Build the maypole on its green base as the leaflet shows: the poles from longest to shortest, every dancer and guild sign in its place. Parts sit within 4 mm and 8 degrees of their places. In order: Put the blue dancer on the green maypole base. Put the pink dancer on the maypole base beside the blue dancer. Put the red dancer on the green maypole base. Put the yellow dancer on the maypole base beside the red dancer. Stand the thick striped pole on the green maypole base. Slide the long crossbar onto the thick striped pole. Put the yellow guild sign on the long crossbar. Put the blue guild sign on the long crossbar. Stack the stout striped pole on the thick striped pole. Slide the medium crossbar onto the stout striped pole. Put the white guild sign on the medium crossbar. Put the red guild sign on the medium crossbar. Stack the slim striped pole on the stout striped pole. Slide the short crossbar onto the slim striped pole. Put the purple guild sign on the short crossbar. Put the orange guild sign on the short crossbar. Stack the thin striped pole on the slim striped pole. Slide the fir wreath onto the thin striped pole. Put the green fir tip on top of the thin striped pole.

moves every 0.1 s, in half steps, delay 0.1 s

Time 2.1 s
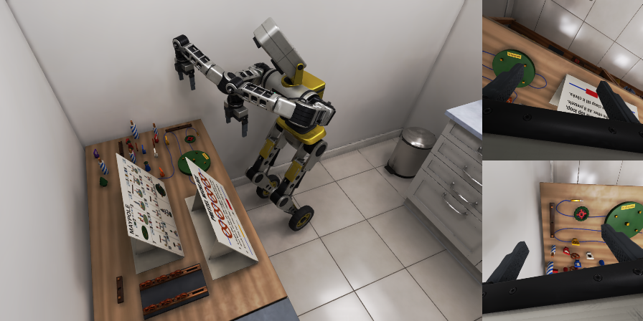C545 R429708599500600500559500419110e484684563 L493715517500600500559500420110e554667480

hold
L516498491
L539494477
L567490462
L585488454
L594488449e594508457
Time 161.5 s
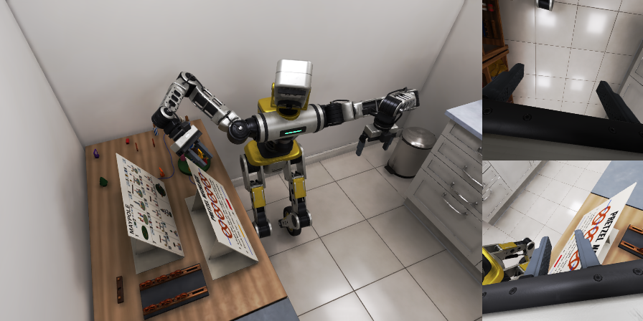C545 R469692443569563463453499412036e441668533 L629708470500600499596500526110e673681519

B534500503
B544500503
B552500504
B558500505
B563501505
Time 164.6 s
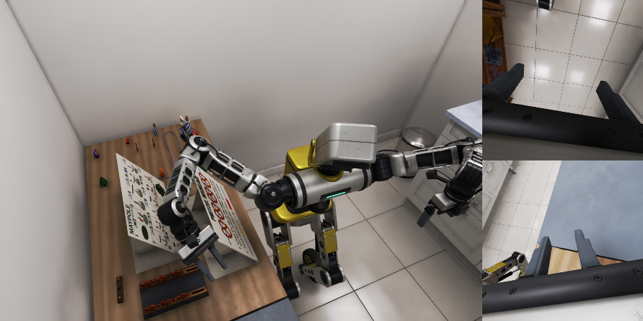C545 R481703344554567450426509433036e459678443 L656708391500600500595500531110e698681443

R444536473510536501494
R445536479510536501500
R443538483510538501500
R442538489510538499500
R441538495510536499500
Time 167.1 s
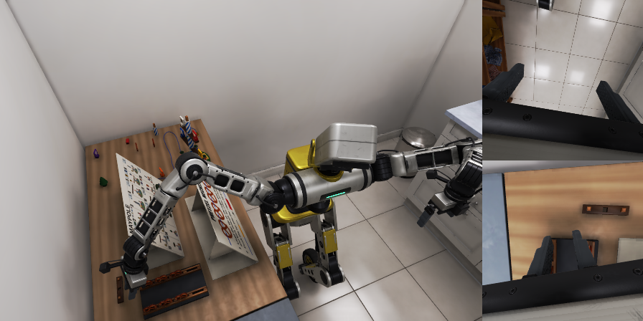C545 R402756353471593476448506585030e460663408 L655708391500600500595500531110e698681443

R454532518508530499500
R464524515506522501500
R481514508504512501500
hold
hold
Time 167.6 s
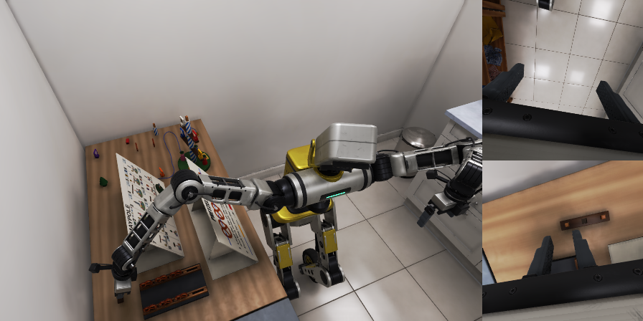C545 R391764358468594489470500595030e457671398 L655708391500600500595500531110e698681443

R500498498500500500500
hold
R500500500
R500504502500500500492
R492524503
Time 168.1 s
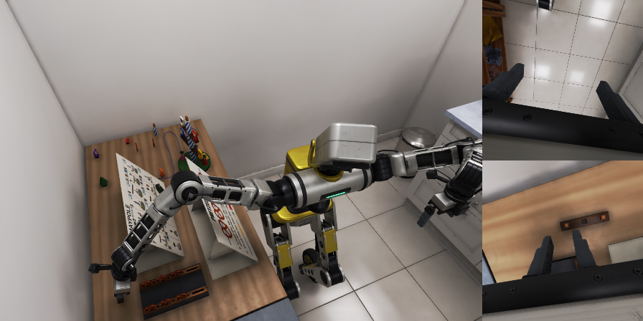C545 R391764357467594490470500595030e457671398 L655708391500600500595500531110e698681443

R484546504
R480560503500498500500
R480560499
R483550496
R488534498
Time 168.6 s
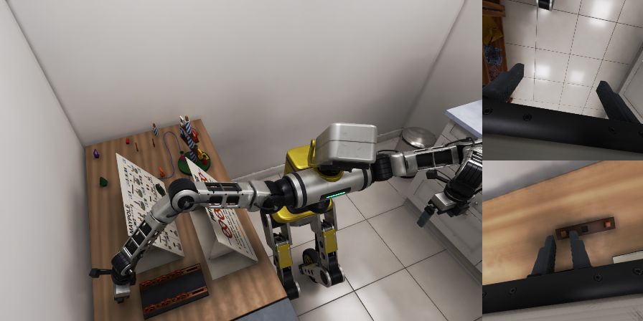C545 R387777358468594490469500595022e453683396 L655708391500600500595500531110e698681443

R494516499
R498506498
hold
R500500500500500500478
hold
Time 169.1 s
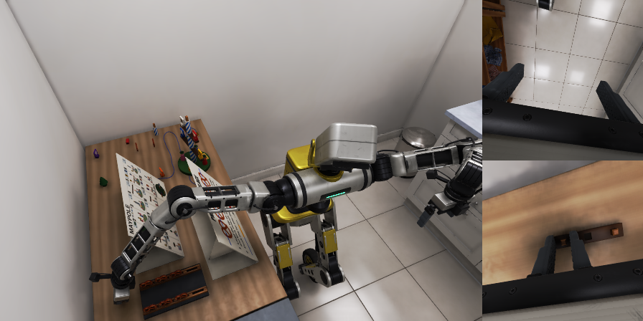C545 R386780357467594489469500595022e452686395 L655708391500600500595500531110e698681443

hold
hold
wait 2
R500474500
R500448500
R510424497
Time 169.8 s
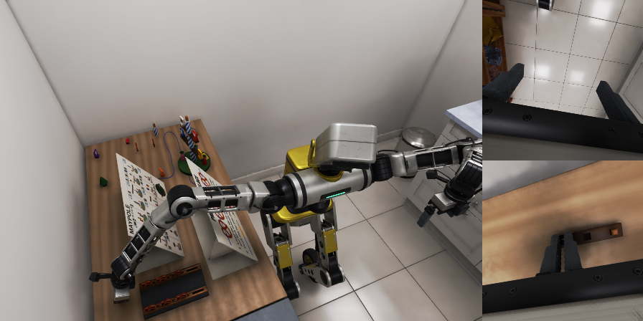C545 R386778357467594489469500595007e452684395 L655708391500600500595500531110e698681443

R523418489
R547424476
R572442465
R585450459
R585452459e547438488
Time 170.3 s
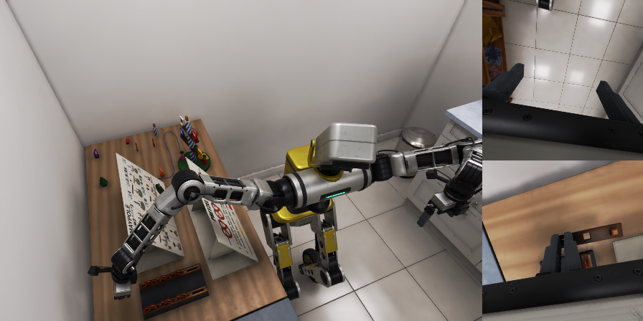C545 R397758352467594489469500595007e463664395 L655708391500600500595500531110e698681443

R585452459e547444488
R585452459
R585450459
R585450459e550458494
R585452459e535468508
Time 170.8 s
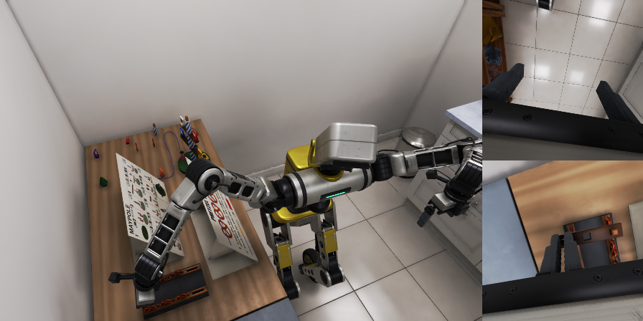C545 R420744341467594490470500595007e477650392 L656708391500600500595500531110e698681443

R585452459e521478520
R585450459e509486523
R583450459e503492520
R583450457e496498515
R585452457e491506507
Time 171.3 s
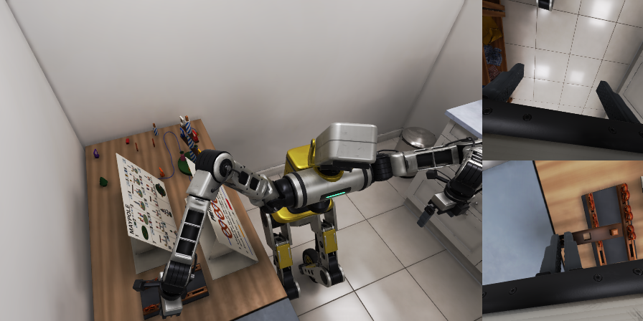C545 R443731330467594490470500595007e480646397 L656708391500600500595500531110e698681443

R585452459e486510500
R583450459e485514490
R583452459e485518480
R585454459e490520469
R585452457e495518458
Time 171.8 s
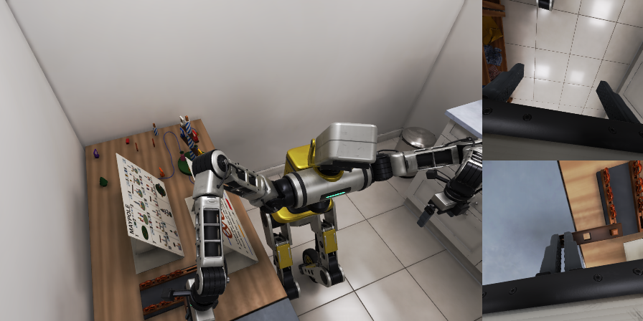C545 R466718319467594490470500595007e477649393 L655708391500600500595500531110e698681443

R582452459e502518453
R570460465e504518455
R555470473e505516463
R530484486e503508479
Re501502494
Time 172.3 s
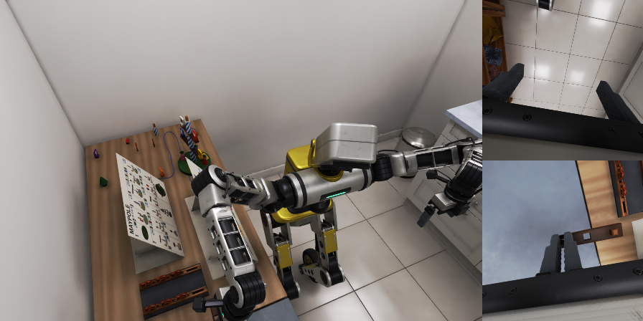C545 R484708310467594490470500595007e478653384 L656708391500600500595500531110e698681443

hold
R500500500
B499500500
B495500500
B488500500
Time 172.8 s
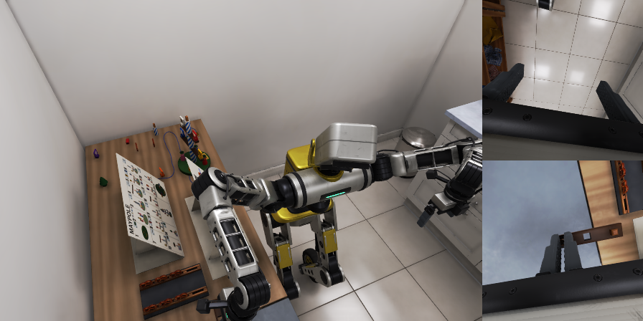C545 R485707310468594490469500595007e478653384 L655708392500600500595500531110e698681443

B480500500
B472500500
B464500500
B456500500
B450500500
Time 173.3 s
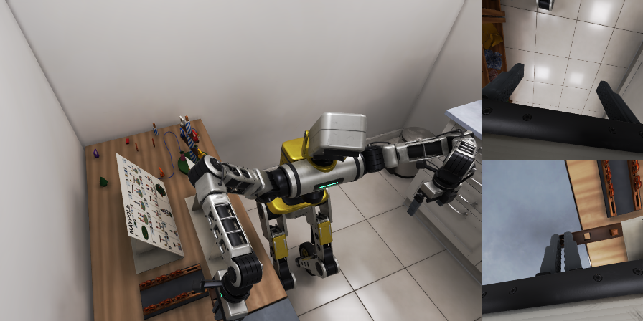C545 R480707326467594490469500595007e473653399 L650708407500600500595500531110e693681459

B444500500
B439500500
B435500500
B432500500
B430500500
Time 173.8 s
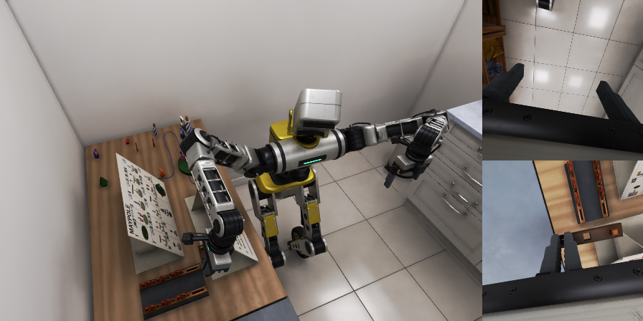C545 R471707354468594490469500595007e465653424 L641708435500600500595500531110e685681483

B429500500
B428500500
B429500500
B431500500
R500500498 B434500500
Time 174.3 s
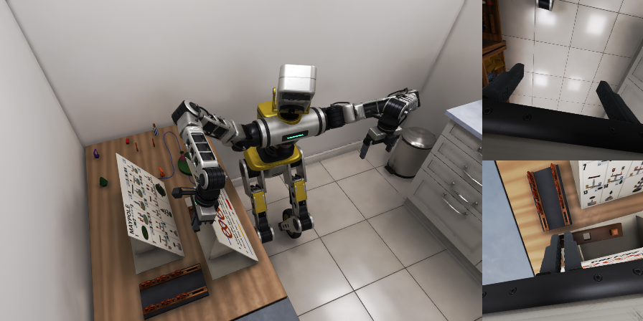C545 R458707394468594489469500595007e451653467 L628708475500600500595500531110e671681526

B438500500
B442500500
B448500500
B454500500
B461500500
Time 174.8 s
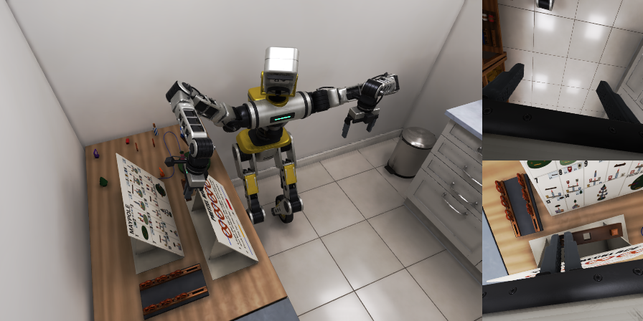C545 R449707422468594489469500595007e442653495 L619708503500600499595500531110e662681555

B468500500
B476500500
B484500500
hold
B499500495
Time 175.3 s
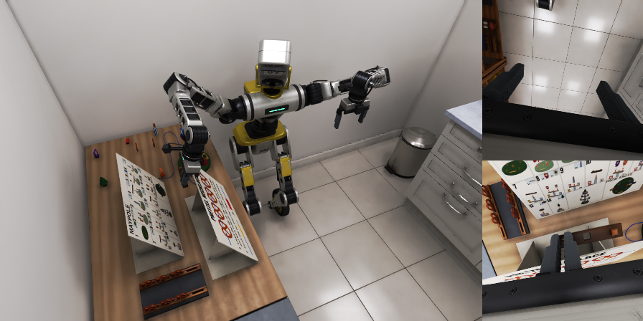C545 R445707433468594489469500595007e438653506 L616708514500600499595500531110e658681565

B501500484
R500500500 B500500470
R496498503 B499500457
L498500498 B499500445
B500500436
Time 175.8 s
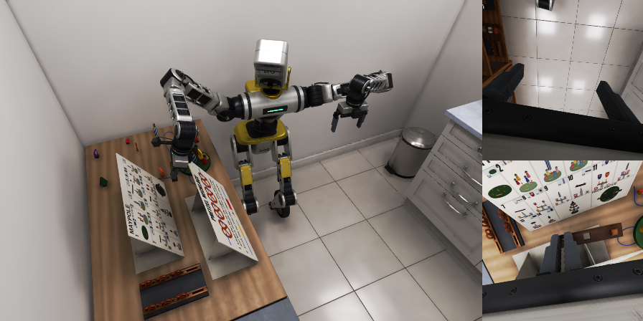C545 R432707442467594493479500598007e434653514 L610708506500600500598500521110e658681555

R498502500500502500500 B500500430
B500500426
B500500424
B500500424
B500500427
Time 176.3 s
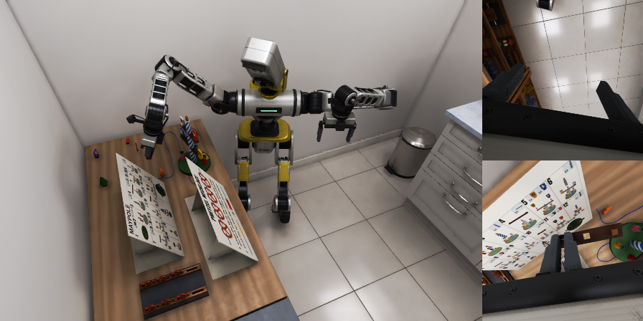C545 R400707477466594503510500600007e422653547 L589708485500600500600500492110e648681516

B500500433
B500500442
B500500452
R502498499 B500500464
B500500477
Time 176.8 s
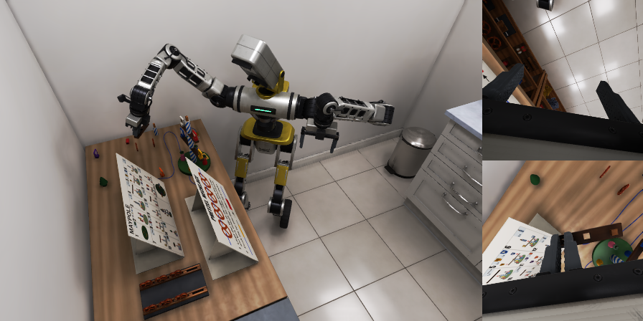C545 R385707505468594510529500596007e421653569 L572708475500600500596500472110e636681493

R503500497 L503500500
R503500497
hold
R500500500500498500500
hold
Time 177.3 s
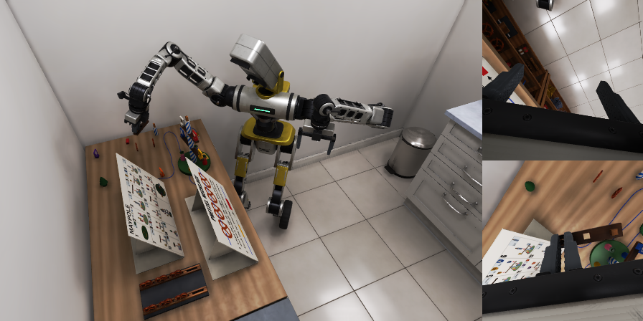C545 R384707507467594510530500595007e421653571 L571708474500600500595500470110e635681492

hold
hold
R525496507500490500500e491510522
R550490513500478500500e490514542
R571486521500470500500e498508551
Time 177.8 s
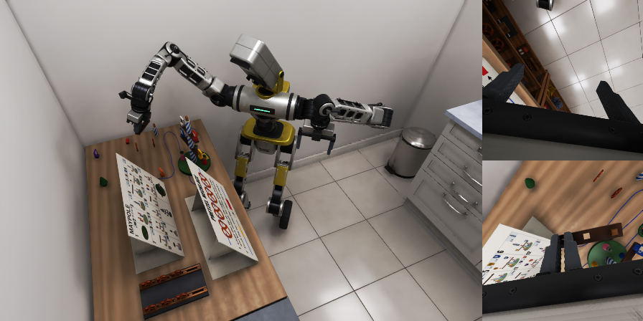C545 R388707508467594508525500597007e420654572 L570708474500600500595500470110e635681492

R584484523500466500500e506502551
R591482525500462500500e508502550
R594482525501462499500e509504546
R594484525501462499500
R592484524501462499500
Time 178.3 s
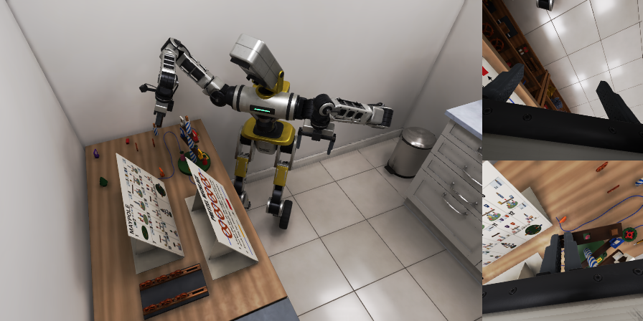C545 R411702514465594497492501600007e421655586 L570708474500600500595500470110e635681492

R592482524501462499500
R594482525501462499500
R594484525501460499500
R591484525501462499500
R580486522501468499500
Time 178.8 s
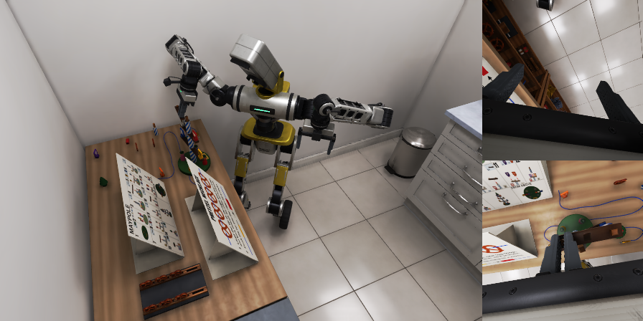C545 R437697521468594484455500589007e426655595 L570708474500600500595500470110e635681492

R563488515501474499500
R535494509
R513498502
hold
hold
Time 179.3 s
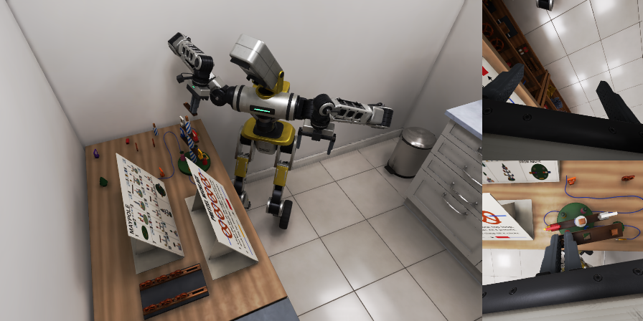C545 R446696524471594481445500584007e428653597 L570708474500600500595500470110e635681492

R483510491501498499500
R470520482
R474526483
R488524492499500499500
R497518500e486512497
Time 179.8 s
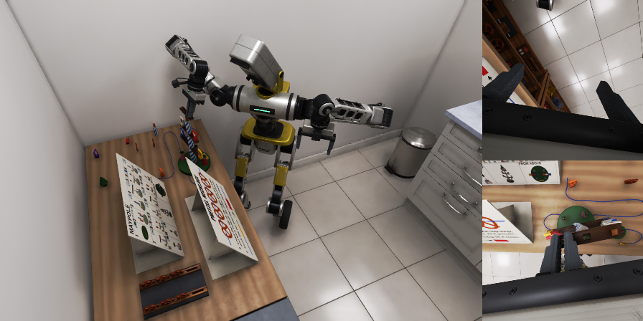C545 R441700521472594482444499583007e425655595 L570708474500600500595500470110e635681492

R499514499
R500512500
R500510500
hold
hold
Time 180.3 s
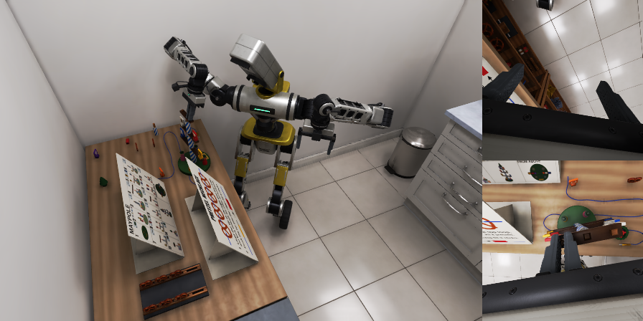C545 R441703521472594481444500583007e423657594 L571708474500600500595500470110e635681492

hold
R500508500
R500518500
R500522500
R500520500
R500514500
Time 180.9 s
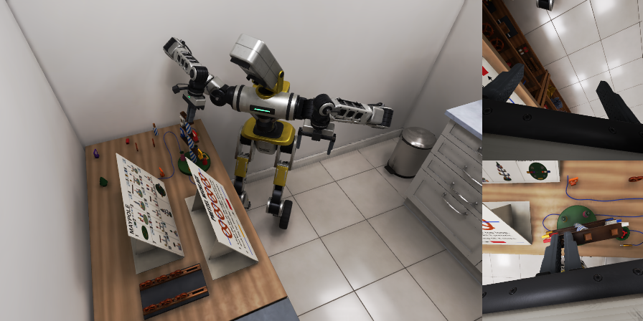C545 R441707521472594481444500583007e422658594 L570708474500600500595500470110e635681492

R500508500500500500515
hold
hold
hold
hold
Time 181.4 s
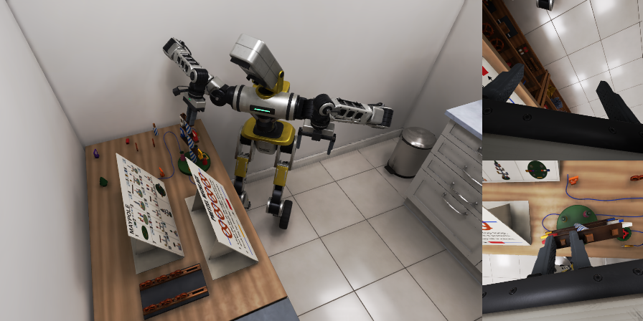C545 R441708521472594481444500583022e421658594 L570708474500600500595500470110e635681492

hold
R507476505
R511452509
R501438507498504504500
R479444501500508506500
R441476486498514507500
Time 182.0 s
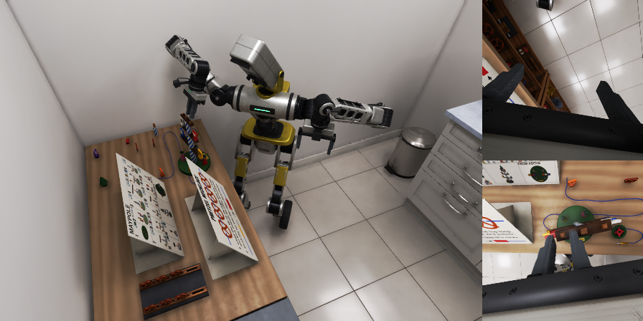C545 R442698522470594481446500584022e424656596 L571708474500600500595500470110e635681492

R411510474497516511500
R397528467495518513500e471524483
R394530467495520513500
R392530466495520513500
R394528467497518514500
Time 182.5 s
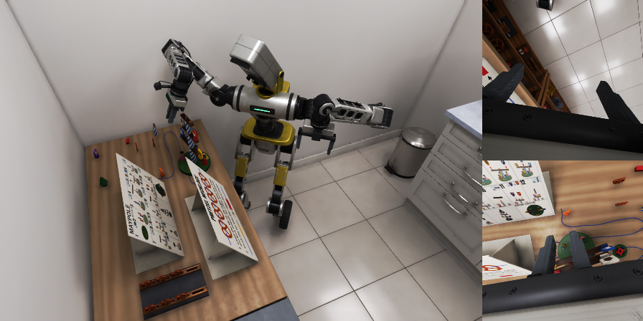C545 R415702514458589485462498592022e419660592 L570708474500600500595500470110e635681492

R394528467497518514500
R395530469494520514500
R394532473494518514500
R395536480495516513538
R396542490497516511500
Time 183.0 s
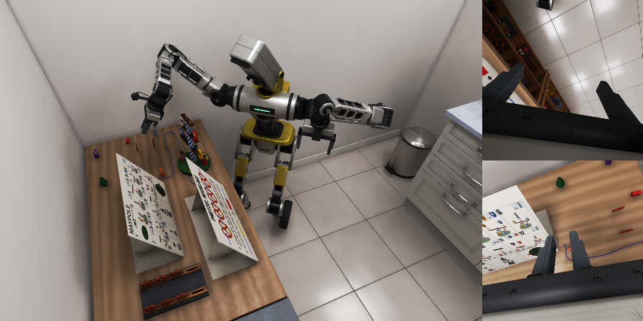C545 R389709507447584489476498597022e416661586 L571708474500600500595500470110e635681492

R398546499495514510500
R401552510497512508500
R404556520498508507500
R411560530497506506500
R416562539498504504500
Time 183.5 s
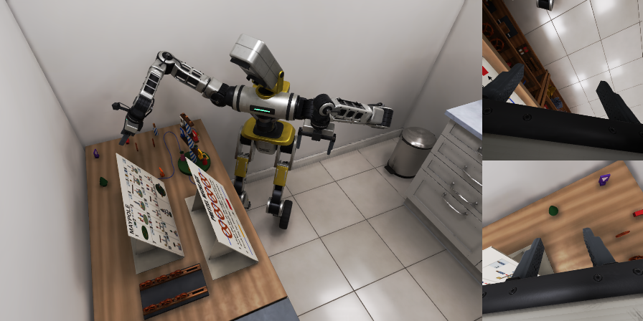C545 R363722509441580494487499599060e411669583 L570708474500600500595500470110e635681492

R422564548498504504500
R424566551
R427566551
R427564551
R427564551499502501500
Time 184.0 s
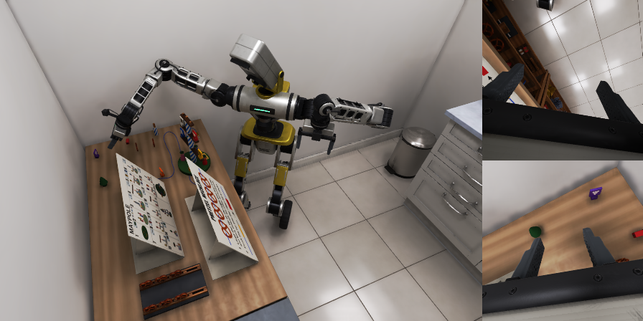C545 R342739522439579494490500599060e406681589 L570708474500600500595500470110e635681492

R426564552
R427564554500502503500
R428564552
R427564551500502503500
R429562549
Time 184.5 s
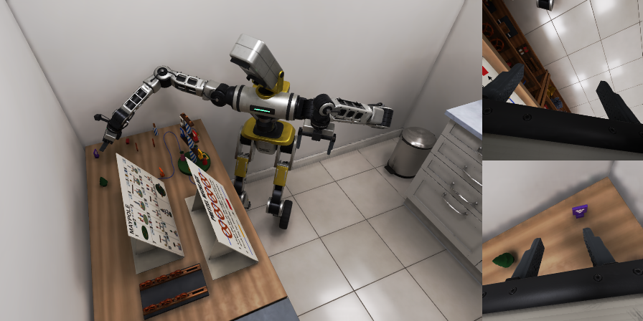C545 R323756536438578495491500600060e404691590 L571708474499600500595500470110e635681492

R439552543500502500500
R452540533500502500500
R474524519
hold
hold
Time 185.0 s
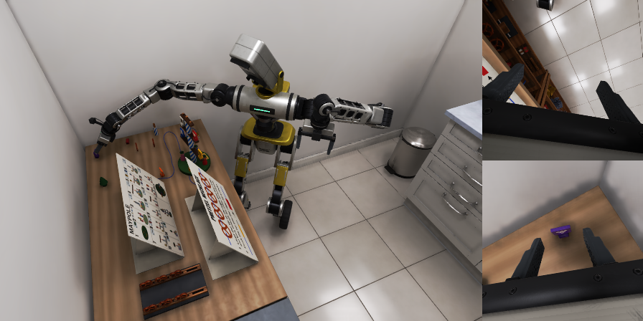C545 R310767544438578495492500600060e402708588 L570708474500600500595500470110e635681492

R500498500
R497502500
R489512497499498501500
R479526495
R473534495500498500500
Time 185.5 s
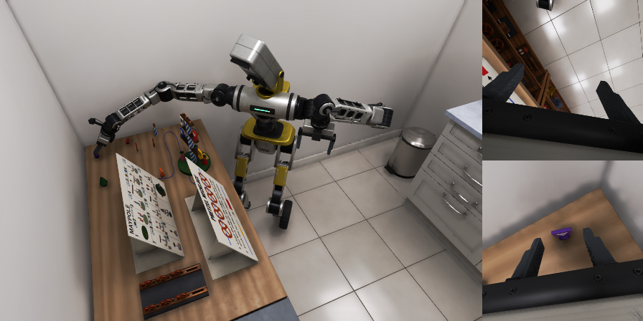C545 R309769544437578494491500600060e402710587 L571708474500600500595500470110e635681492

R472536496
R478530496
R485522498
R492510500
hold
